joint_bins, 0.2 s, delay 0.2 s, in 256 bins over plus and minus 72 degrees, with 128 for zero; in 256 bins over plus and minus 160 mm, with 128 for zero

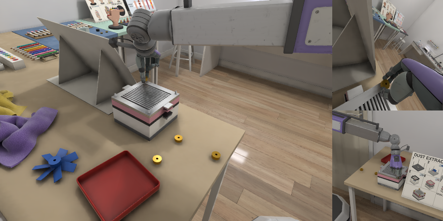R joints -5 81 214 -36 -69 77, 797 -26 881, -1 0 -100, 47 -88 0, 17, tips 15 30 122, 24 62 123, 6 63 123, -8 30 74, -16 31 65. Torso joints 695. Base. Camera 391 517 1216, 40 -71 -58, -85 -52 5

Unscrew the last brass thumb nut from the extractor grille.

135 128 118 159 144 69 5 128 131 126 128 127 127 128 127 127 128 127 126 127 128 127 128 128 128 128
